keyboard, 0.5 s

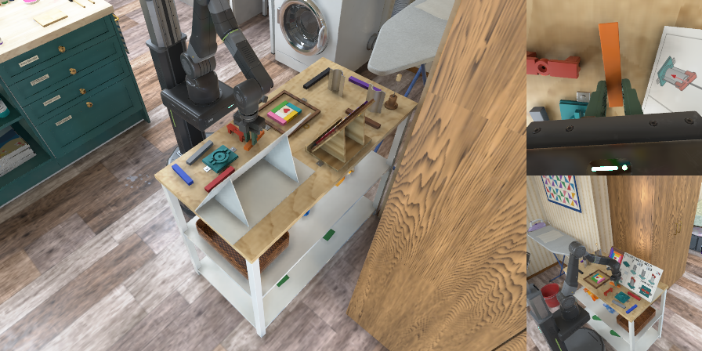R -84 1055 1032, 0 100 -1, 84 -1 -54, 21. Base. Camera 1949, -3 78 63, 100 4 0

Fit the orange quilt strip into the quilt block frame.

> d79 r18 w66 e4 x6
